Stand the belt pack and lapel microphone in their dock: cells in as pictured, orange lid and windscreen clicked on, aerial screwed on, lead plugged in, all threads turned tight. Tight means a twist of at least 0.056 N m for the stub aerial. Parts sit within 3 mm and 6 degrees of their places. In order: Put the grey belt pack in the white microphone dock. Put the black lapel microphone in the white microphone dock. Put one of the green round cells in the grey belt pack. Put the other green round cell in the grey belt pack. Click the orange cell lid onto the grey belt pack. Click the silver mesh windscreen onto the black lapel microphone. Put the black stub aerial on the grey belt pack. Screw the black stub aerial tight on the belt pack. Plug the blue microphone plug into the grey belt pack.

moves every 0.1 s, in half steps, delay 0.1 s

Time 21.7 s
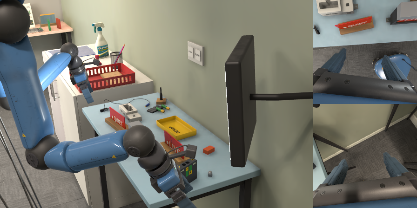C522 R516655457553584508511503401094e415628485 L418655658525596513517509402094e355627592

hold
L497488514500498500500
L490468536503494499500
L487456550505490498500
L488456552504490500500
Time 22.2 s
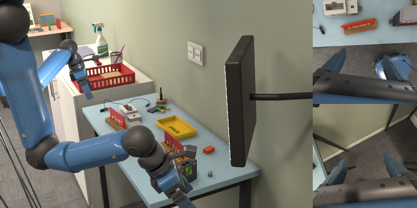C522 R516655457553584508511503401094e415628485 L416651663526596515520510402094e356626595

L488456552504490500500
L488456552505490498500
L488458552505490498500
L488460552504490500500
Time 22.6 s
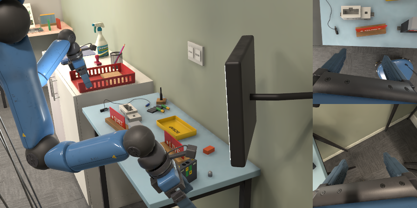C522 R516655457553584508511503401094e416628485 L414641674525595520527513405094e360624602

L488462552504490500500
L487464554505490498500
L486468556505490498500
L487468554505490498500
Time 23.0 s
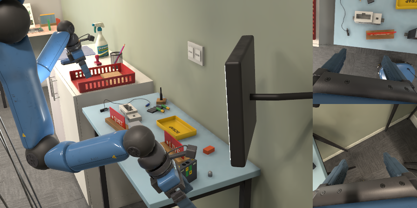C522 R516655457553584508511503401094e416628485 L411634686524594525534516408094e363620611

L487470554505490498500
L486474556506490497500
L485476558506490497500
L487476559505490498500
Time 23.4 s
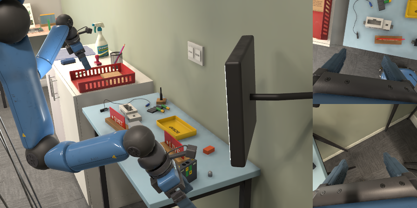C522 R516655457553584508511503401094e416628485 L408627698524592531542519411094e364616619

L487478559505490498500
L486480556506490497500
L490486540505492498500
L496494516
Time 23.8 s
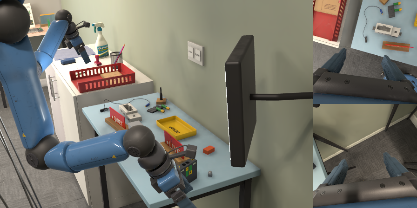C522 R516655457553584508511503401094e416628485 L405623711523591536549522415094e364612626

hold
hold
hold
hold
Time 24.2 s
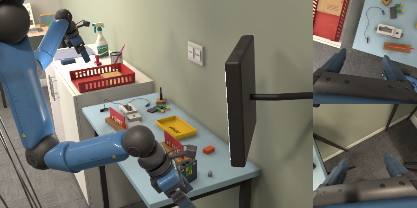C522 R516655457553584508511503401094e416628485 L405623712522590537549522416094e365611627

B501501500
B504504500
B508508500
B511512500
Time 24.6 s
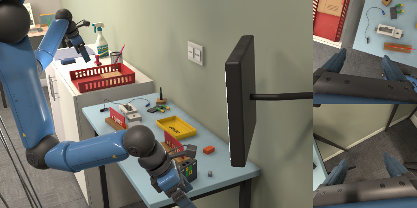C522 R516655458553584508511503401094e416628487 L405622713522590537549523416094e365611630

B515515500
B519519500
L500502504 B522523500
B524526500
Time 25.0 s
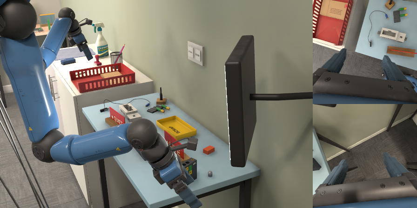C522 R518655468553584508511503401094e417628495 L407622723522590537549522416094e366611637

B527528499
B530530499
B533533500
B534535500
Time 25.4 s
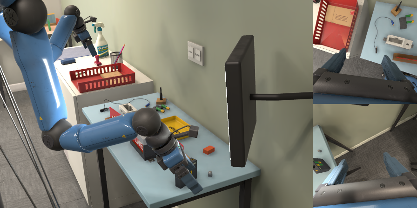C522 R520655485553584508511503401094e420628512 L409622741522590537549522416094e369611654

B536537500
B537539500
B538539500
B539540499
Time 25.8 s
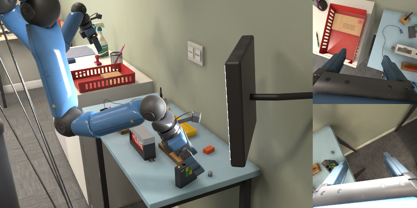C522 R524655509553584508511503401094e423628534 L413623764522590537549522416094e372611676

B539540499
B539540500
B538539500
B537538500
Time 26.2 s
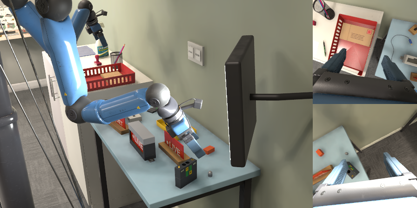C522 R528655536553584508511503401094e428628564 L418623791522590537549522416094e377611707

B536537500
B535536500
B533534499
B530531499
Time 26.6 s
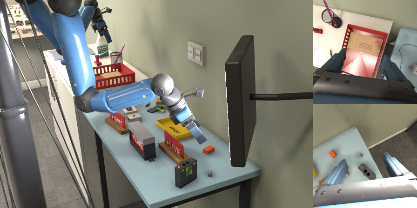C522 R531655555553584508511503401094e430628581 L421623810522590537549522416094e380611723

B528528500
B525525500
B522523500
B518520500
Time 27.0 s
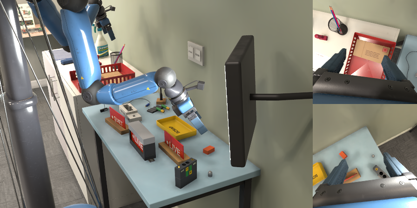C522 R534655572553584508510503401094e433628598 L424623827522590537549522415094e383611741

B515516500
B512512500
B509508500
B504504500
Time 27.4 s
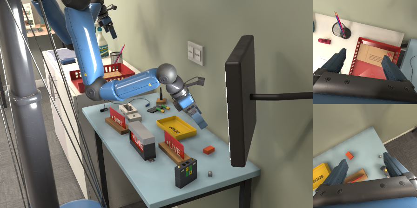C522 R535655581553584508510502401094e435628609 L425623836522590536549522415094e385611751

L500496496
hold
hold
hold
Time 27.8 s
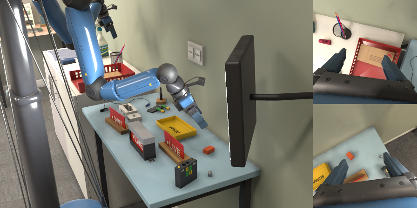C522 R535655581553584508510503401094e435628610 L425622836522590537549522416094e385611752

hold
hold
hold
hold
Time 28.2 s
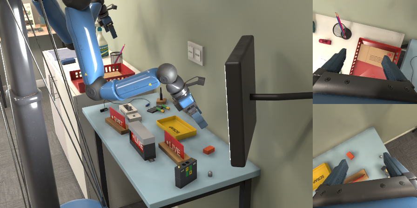C522 R535655581553584508510503401094e435628610 L425623837522590537549522416094e385611752

hold
R491508486493492510462
R484518475482486520500
R481522472480484525500
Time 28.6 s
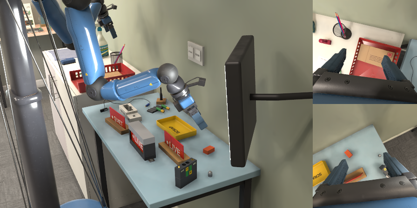C522 R534656579549587506514499401094e436628609 L425622837522590537549522416094e385611752

R481522472481482526500
R479522471481480526500
R479524471483480527500
R479526471483482527500
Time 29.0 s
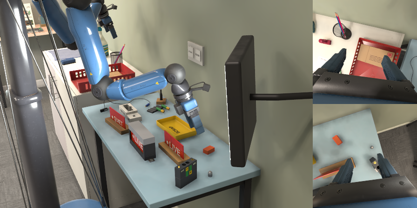C522 R529662572528596498531489406056e443627606 L425623837522590537549522416094e385611752

R480526469486480526500
R479528471488480527500
R479528471488480527500
R478532473487480529500
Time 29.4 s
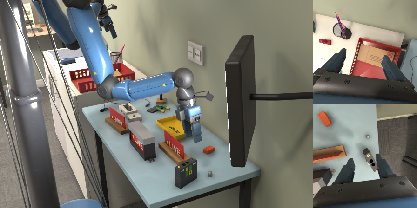C522 R525668566511599491546487412056e447625604 L425623837522590537549522416094e385611752

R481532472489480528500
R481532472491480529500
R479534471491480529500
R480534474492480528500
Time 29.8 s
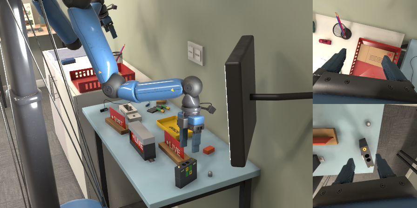C522 R521675560491598484561493421056e453624602 L425623837522590537549522416094e385611752

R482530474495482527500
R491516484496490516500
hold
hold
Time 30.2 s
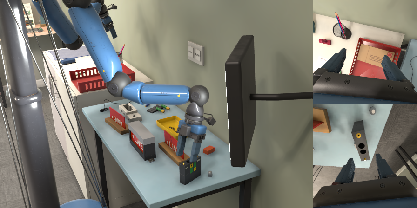C522 R518680556478595478570500428056e458621600 L425623837522590537549522416094e385611752

hold
R510496515
R524494531
R532494538
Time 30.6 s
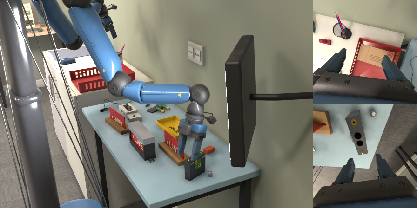C522 R520680558478595478569500428056e458621601 L425623837522590537549522416094e385611752

R529498538
R528504537
R524506531
R513504518
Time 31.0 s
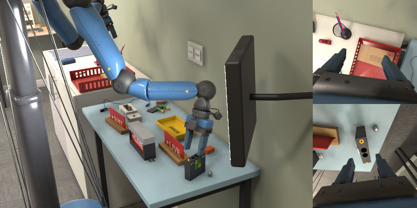C522 R526680566478595478569500428056e462620603 L425623837522590537549522416094e385611752

hold
R500500500
hold
R500502500500498500500
R499518497
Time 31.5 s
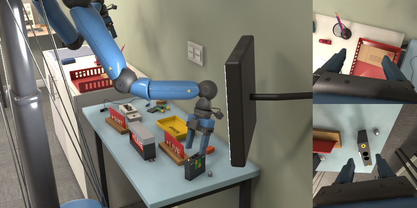C522 R527680568478595478569500428056e464619603 L425623837522590537549522416094e385611752

R496534495
R494540494500498500500
R496540495
R496532495
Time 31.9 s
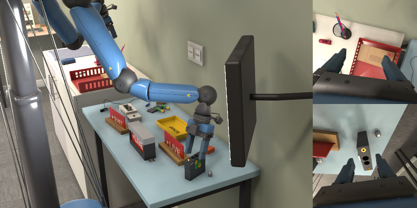C522 R526686567478595478570500429056e464619603 L425623837522590537549522416094e385611752

R497522496501500498500
hold
R500502500
R500500500
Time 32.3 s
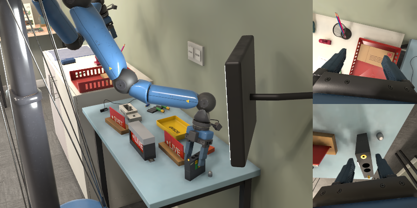C522 R526692566478595478571500429056e464619603 L425623837522590537549522416094e385611752

R500500500500500500460
R500500500500500500460
R500500500500500500460
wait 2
R498498499500500500460
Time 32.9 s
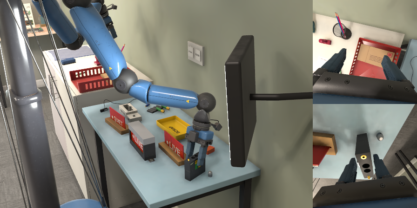C522 R526692566479595478571500429035e464619603 L425623837522590537549522416094e385611752

R498498499500500500490
R500500500500500500490
R500492500500500500490
R500476500
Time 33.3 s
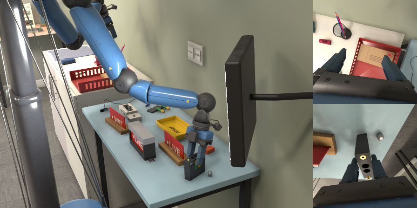C522 R526692566478595478571500429035e464619603 L425623837522590537549522416094e385611752

R500466500
R500464500
R500474500
R498488499
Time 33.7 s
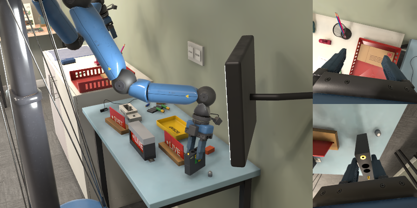C522 R526685566479595478571500429035e463620603 L425623837522590537549522416094e385611752

hold
R500500500
hold
R502492505502492501500
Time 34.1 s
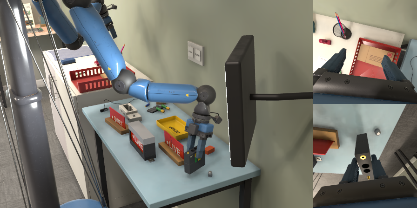C522 R526684566478595478571500429035e463620603 L425623837522590537549522416094e385611752

R502480517504478500500
R503474524506468501500
R503470524508464502500
R503470524508464502500
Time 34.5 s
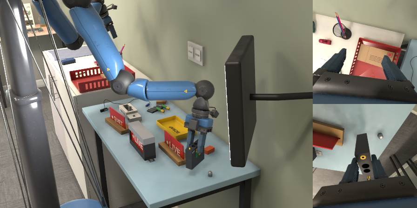C522 R527680570482596478582503443035e461621604 L425623837522590537549522416094e385611752

R502474526506464501500
R504478527506464501500
R503480529508464502500
R500484530508466502500
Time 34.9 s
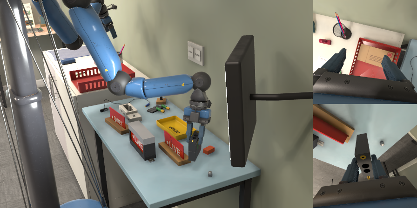C522 R527675576487597479595506468035e458622607 L425623837522590537549522416094e385611752

R500486530506466501500
R500488530506464501500
R499490531506464501500
R499490531506464501500
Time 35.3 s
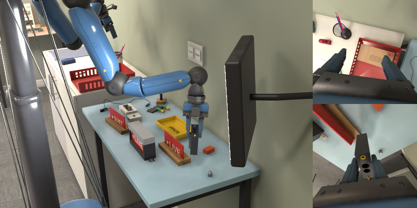C522 R527672583491598481600508495035e455624609 L425623837522590537549522416094e385611752

R497490530506464501500
R496492532506464501500
R496492534506466501500
R495492536504466500500
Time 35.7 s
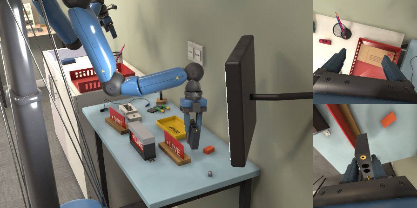C522 R527670591496599484596508526035e451625611 L425623837522590537549522416094e385611752

R495494536504464500500
R495494536506464501500
R492492536506464501500
R489494537504464502500
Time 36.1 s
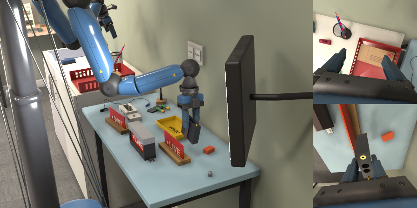C522 R526669598499599487587507548035e448626612 L425623837522590537549522416094e385611752

R489496537504464502500
R489496537504464500500
R488496539504464500500
R488496539504464500500
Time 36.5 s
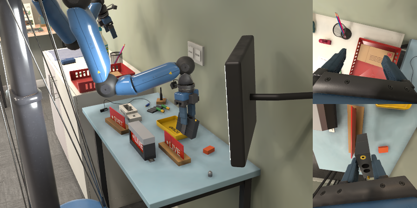C522 R523668606502599490570506571035e445627614 L425623837522590537549522416094e385611752

R487496541504464500500
R485498542504464500500
R485498542504464500500
R483498541504466500500
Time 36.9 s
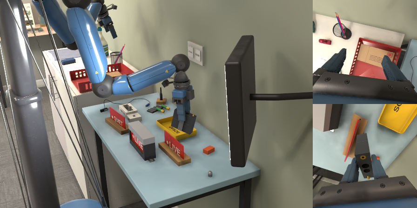C522 R520667616505600494545503589035e440628615 L425623837522590537549522416094e385611752

R482498542504464500500
R481498544504464500500
R479498543504464500500
R482498534504472500500
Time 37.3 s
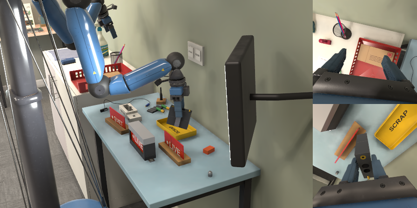C522 R516667625506600498523501597035e437628616 L425623837522590537549522416094e385611752

hold
R499500502
R501500498500500500500
hold
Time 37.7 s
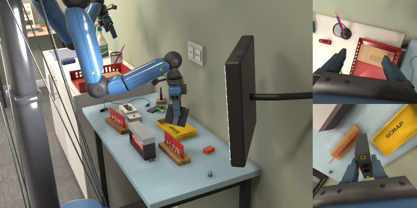C522 R515667628506600500514499599035e435628616 L425623837522590537549522416094e385611752

hold
R490500519501486498500
R478500541503470499500
R475500548504464500500
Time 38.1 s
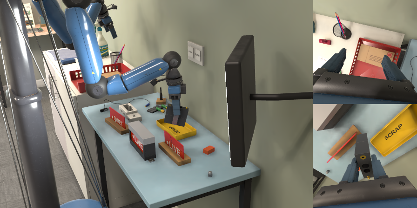C522 R513667631506600501506499600035e434628616 L425623837522590537549522416094e385611752

R475498548505464498500
R473500547504464497500
R473502547503464499500
R472500548505462498500
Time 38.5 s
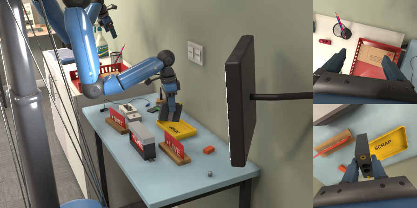C522 R507667641507600505478497598035e430629616 L425623837522590537549522416094e385611752

R471500550505462498500
R469502549505464498500
R469502549505466498500
R467502550504464497500
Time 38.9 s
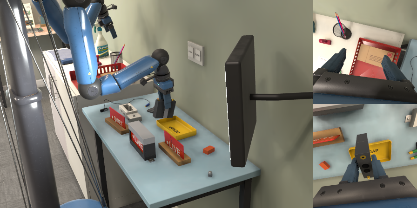C522 R501668652506599510452494587035e427629615 L425623837522590537549522416094e385611752

R467502550504464497500
R466502552505464498500
R464502551505464498500
R463502553504464497500
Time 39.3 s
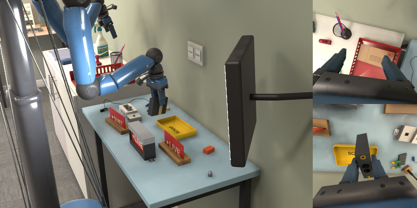C522 R494668663504599515430492571035e425629614 L425623837522590537549522416094e385611752

R463502553504464497500
R462504555505464498500
R462504555506464497500
R461502556506464497500
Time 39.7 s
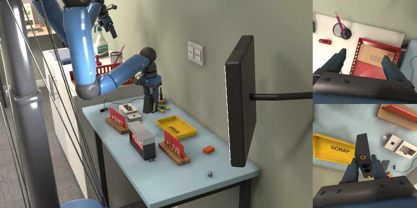C522 R485669675502598518413492549035e424629614 L425623837522590537549522416094e385611752

R458504557506464497500
R458504557506466497500
R458504557505466498500
R456504558505464498500
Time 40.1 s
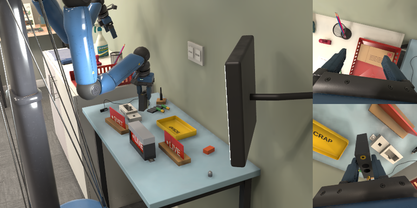C522 R476670688499597522403494523035e425629615 L425623837522590537549522416094e385611752

R456506558506464497500
R457508559507464495500
R455510560506464497500
R452510561506464497500
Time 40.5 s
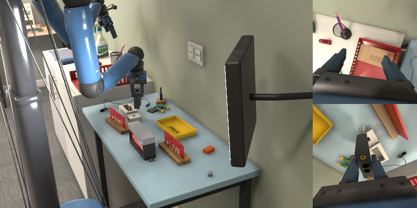C522 R466672701495597526400496496035e427629618 L425623837522590537549522416094e385611752

R454512561506464497500
R454514561506466497500
R455514560508468498500
R467522541505476498500
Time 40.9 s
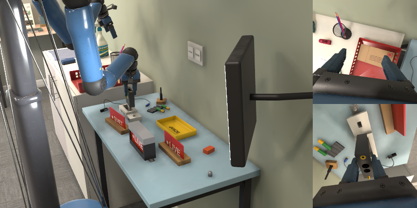C522 R456676714491596528405500469035e430628624 L425623837522590537549522416094e385611752

R482528522503486499500
R494518508503494499500
R499504502
hold
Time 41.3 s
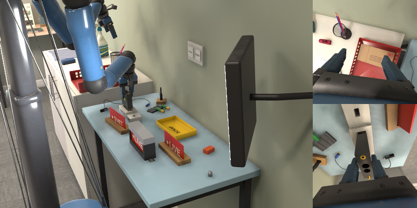C522 R452680719489595529408501460035e430628628 L425623837522590537549522416094e385611752

hold
R503506499
R504512500
R504510500
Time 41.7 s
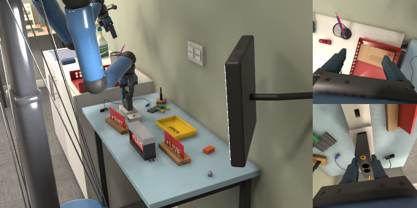C522 R453681719489595529408501460035e430628627 L425623837522590537549522416094e385611752

R502508501
R498508499
R498508499
R499508497
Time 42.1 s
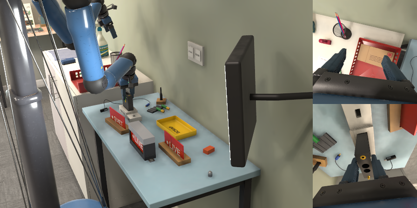C522 R453682719489595529408502460035e430628628 L425622837522590537549522416094e385611752

hold
hold
R499500497
R499492497
R500490500
